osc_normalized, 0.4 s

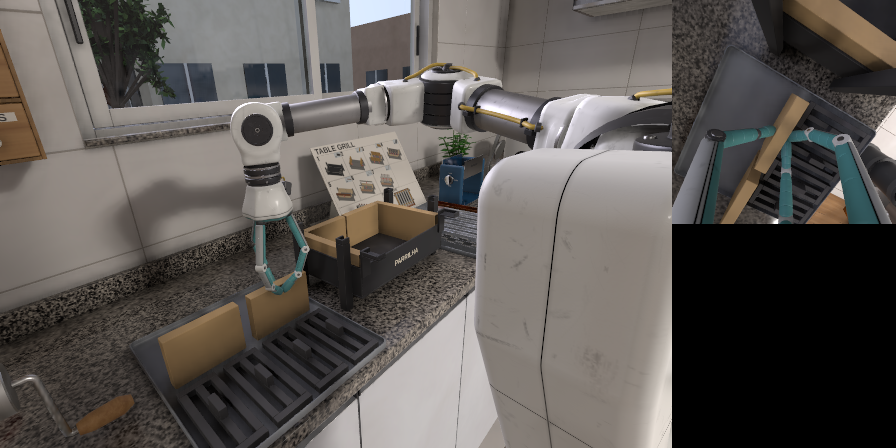R 502 41 87, 0 0 -100, -99 -14 0, 13, tips 0 -20 198, 5 7 196, -6 8 196. Base. Camera -32 274 421, 77 -54 -35, -59 -80 -7

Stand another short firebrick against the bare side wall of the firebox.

[-0.004, -0.008, 0.112, 0.000, 0.000, 0.000, 1.00, 0.000, 0.000, 0.000, 0.015, -0.013, -0.002, -0.015, -0.019, -0.003, 0.000, 0.000, 0.000]
